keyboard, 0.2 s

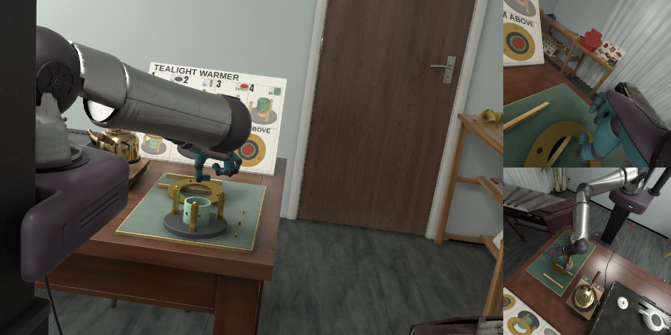R -30 437 1339, 21 96 18, 95 -25 20, 25, tips 17 19 106, 16 75 107, 6 44 74, -10 40 66, -21 39 60. Camera 1271, 3 28 96, 99 -11 0

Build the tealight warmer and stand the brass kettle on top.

> f14 x1
